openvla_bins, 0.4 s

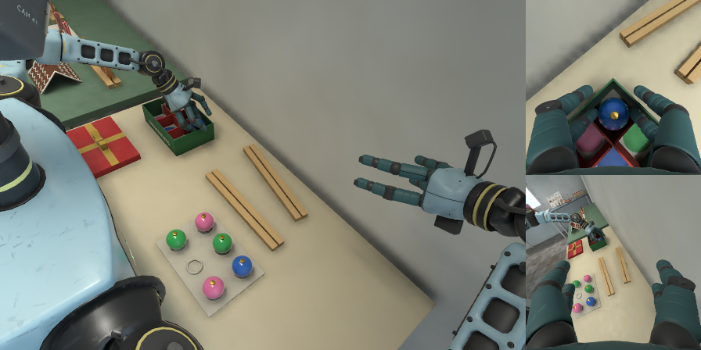R 214 -5 543, -48 -30 82, 87 -2 50, 112, tips 19 -66 131, 19 66 131, -19 66 131, -19 -66 131. L -191 -165 1026, 51 61 61, -10 75 -66, 54, tips 19 35 131, 19 -35 131, -19 -30 130, -19 31 131. Base. Camera 743, 7 -66 -75

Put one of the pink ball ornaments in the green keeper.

128 128 128 128 128 128 255 128 128 128 128 128 128 128 128 128 128 128 128 127 126 125 128 128 128 125 128 128 128 128 128 128 128 125 129 128 131 129 128 128 128
